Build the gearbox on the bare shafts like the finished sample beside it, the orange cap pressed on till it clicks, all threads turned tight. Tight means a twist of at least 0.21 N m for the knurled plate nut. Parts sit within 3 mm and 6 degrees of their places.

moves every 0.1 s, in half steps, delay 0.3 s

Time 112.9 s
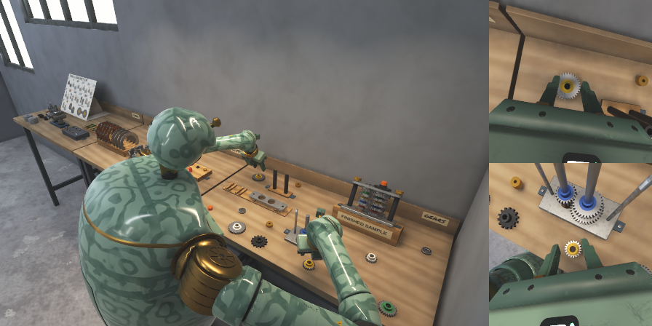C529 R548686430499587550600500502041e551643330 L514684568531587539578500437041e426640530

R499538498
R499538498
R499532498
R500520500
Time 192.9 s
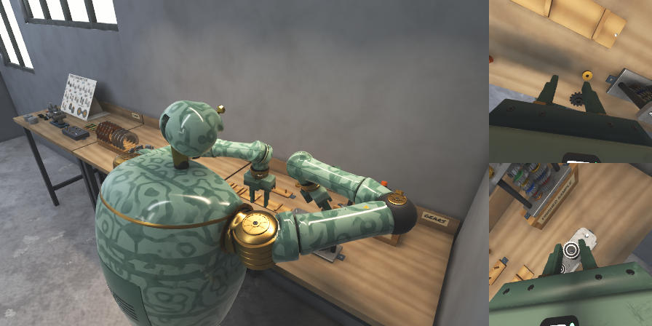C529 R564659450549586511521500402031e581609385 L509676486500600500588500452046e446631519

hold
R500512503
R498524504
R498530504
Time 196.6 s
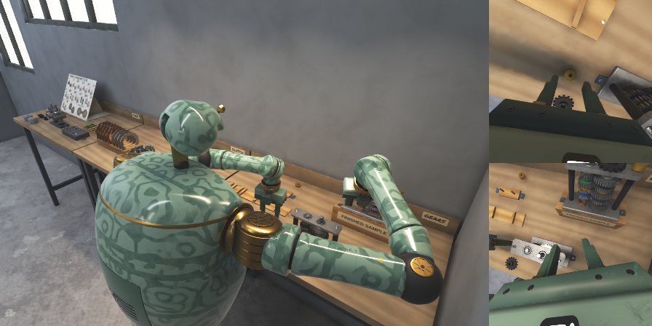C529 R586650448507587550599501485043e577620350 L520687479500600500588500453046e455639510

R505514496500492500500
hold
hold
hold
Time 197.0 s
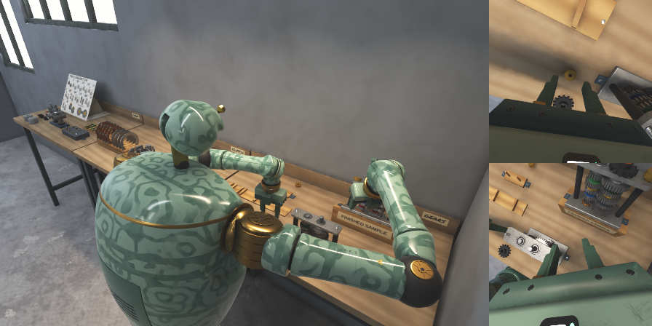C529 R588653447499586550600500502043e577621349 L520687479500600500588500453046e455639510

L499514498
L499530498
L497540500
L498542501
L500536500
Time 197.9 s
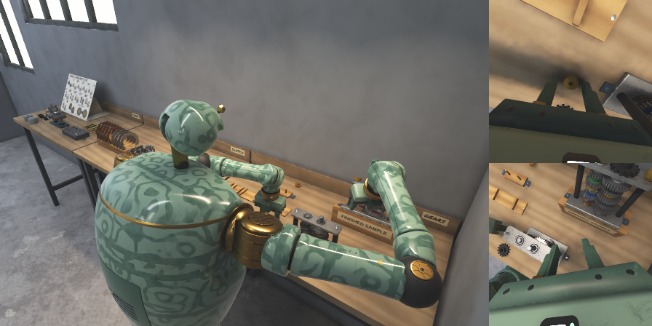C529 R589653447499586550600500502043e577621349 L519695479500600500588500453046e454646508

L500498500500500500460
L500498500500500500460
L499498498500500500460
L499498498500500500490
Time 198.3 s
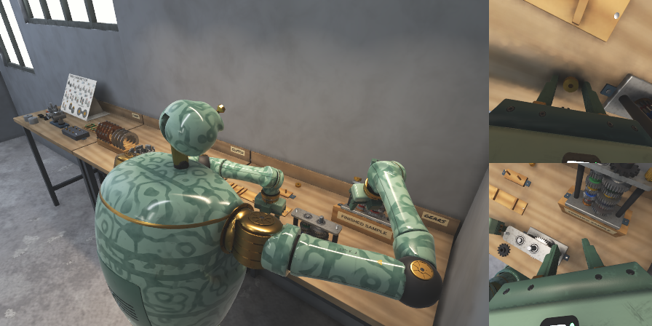C529 R588653447499586550600500502043e577621349 L519698479500600500588500453046e453647508

L500496500500500500490
L500480500500500500490
L500460500
L503432497
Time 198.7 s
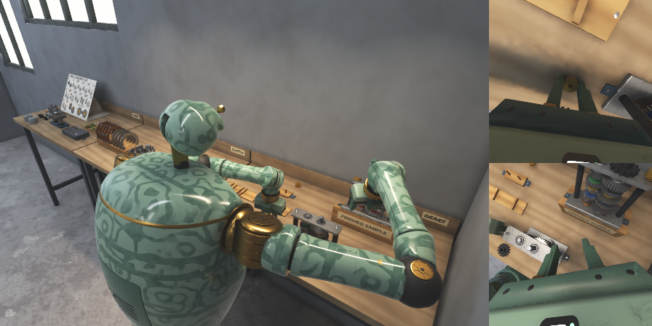C529 R589653447499586550600500502043e577621349 L519697479500600500588500453027e453646508

L508410494
L518398488
L530398483
L547408472e552434468
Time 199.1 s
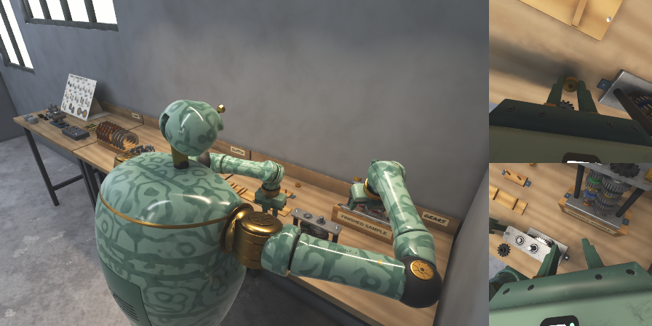C529 R588653447499586550600500502043e577621349 L520690479500600500588500453027e454641510

L562424462
L574446455
L576466457502500499500
L556492467
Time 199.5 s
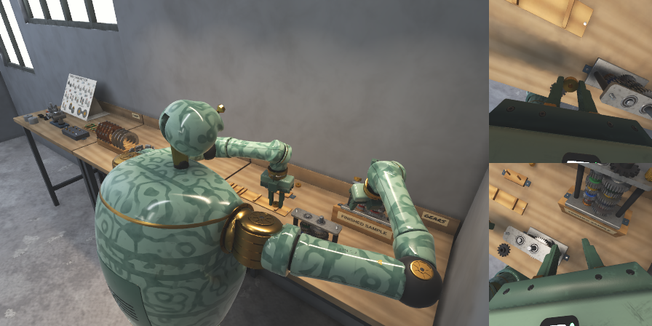C529 R588653447499586550600500502043e577621349 L526669475500600500588500453027e462625507

L532510482
L512512493
hold
hold
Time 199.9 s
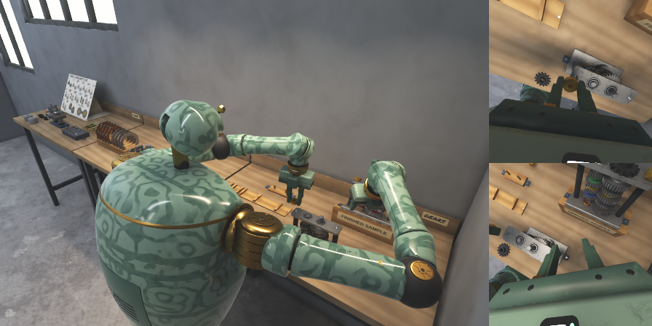C529 R589653447499586550600500502043e577621349 L540661466499600500588501452027e475619493

hold
L499504498
L499508498
L499514498
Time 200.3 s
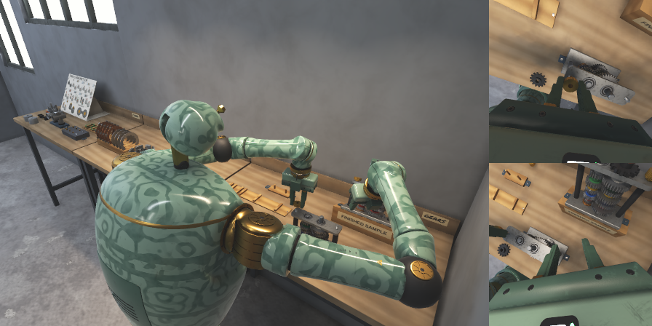C529 R589653447499586550600500502043e577621349 L542663465500600500588500452027e476620491

L499518498
L500520500
L498518501500508500500
L497510500500546500500
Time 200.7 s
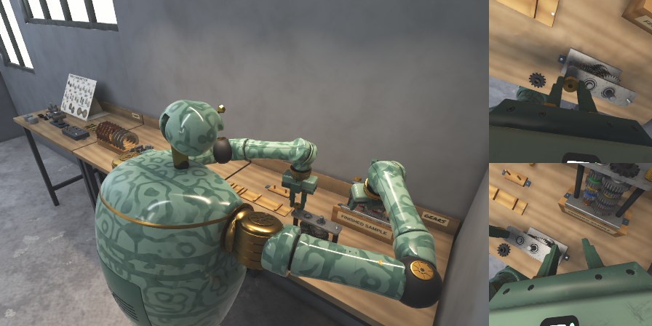C529 R589653447499586550600500502043e577621349 L542665465500600500588500453027e476621491

L499504498499588498500
L499504498499612498500
L499504498499616498500
L499504498499616498500
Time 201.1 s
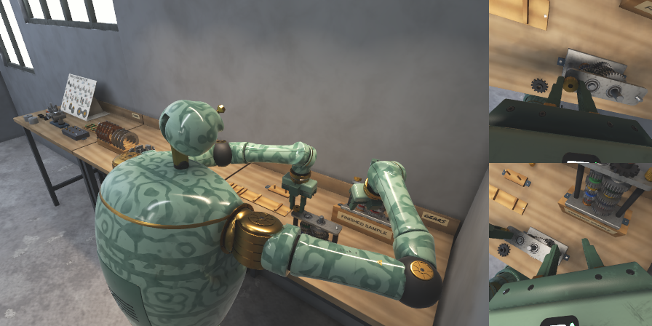C529 R589653447499586550600500502043e577621349 L542668465500600500576500435027e476624491

L499504498499614498500e502520493
L499504498497614500500e499506498
L499504498497616500500
L499504498498616501500
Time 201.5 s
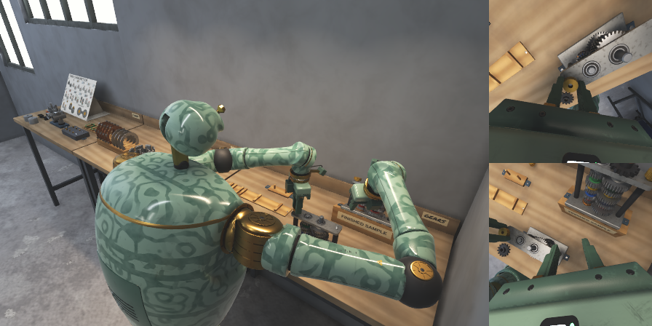C529 R589653447499586550600500502043e577621349 L542668465500600501512501401027e476630489

L499504498498608501500
L499504498497570500500
L499504498498528501500
hold
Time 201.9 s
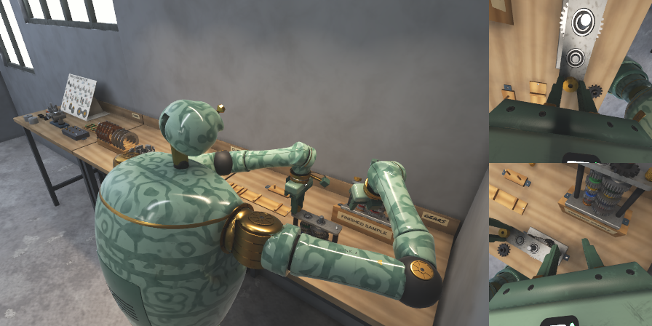C529 R588653447499586550600500502043e577621349 L542668465500600501428501431027e476632488

hold
L499504498498454501511
L499502498500408500500
L499500498500390500500
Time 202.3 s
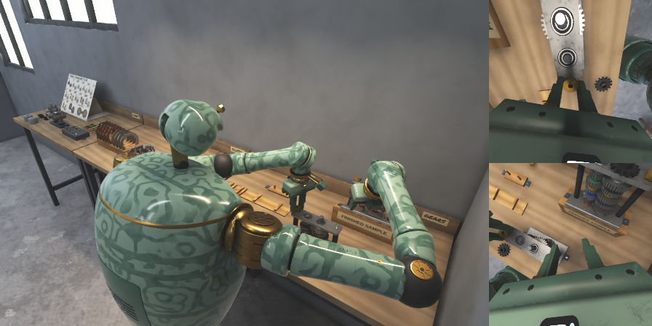C529 R588653447499586550600500502043e577621349 L542668465500600501415501447027e476634487

L499496498500388500500
L498498501500386500500
L500498500500388500500
L500498500501388502500
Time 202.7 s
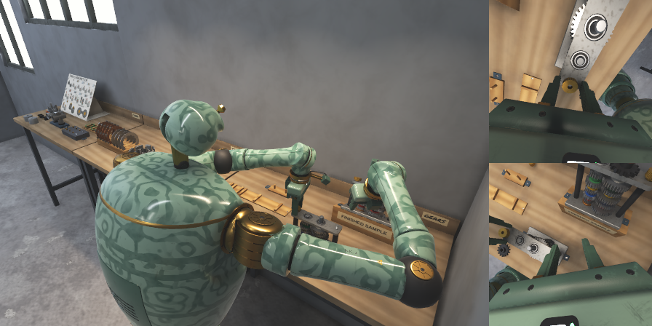C529 R589653447499586550600500502043e577621349 L542668465500600500462500408038e476631489

L497498500501388502500
L497498500500386500500
L500498500500388500500
L500498500500388500500
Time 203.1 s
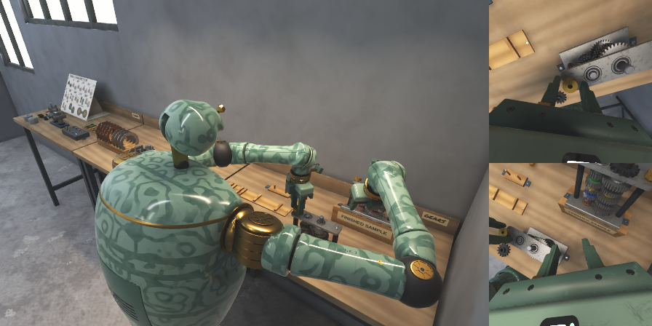C529 R589653447499586550600500502043e577621349 L542668465500600501542501409038e476624491

L499498498500388500500
L499498498500388500500
L500496500500388500500
L500496500500388500500
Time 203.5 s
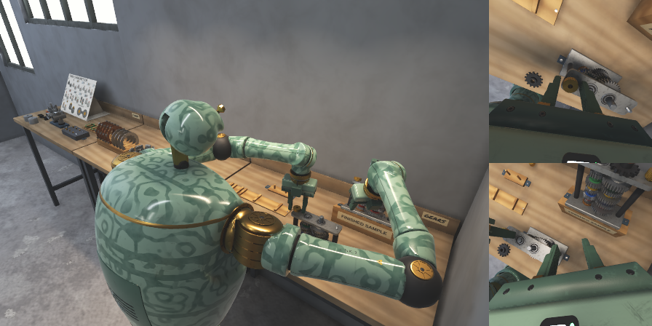C529 R589653447499586550600500502043e577621349 L542668465500600500592500460038e475618492

L498498501501388502500
L499498498501390502500
L499498498500386500500
L499498498500388500500e498462491
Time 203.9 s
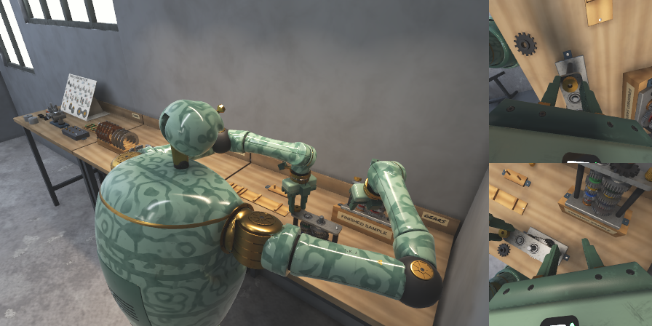C529 R589653447499586550600500502043e577621349 L542668465500600500591500541038e475612492

L498498501500388500500
L498498501500386500500e501480494
L500498500500388500500e497494500
L500498500500388500500e500500500
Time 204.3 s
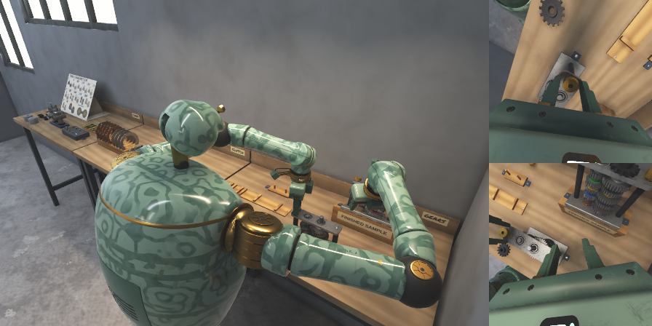C529 R589653447499586550600500502043e577621349 L542668465500600500533500594038e475605490

L500496500500394500500e500500500
L499498498500432500500
hold
hold
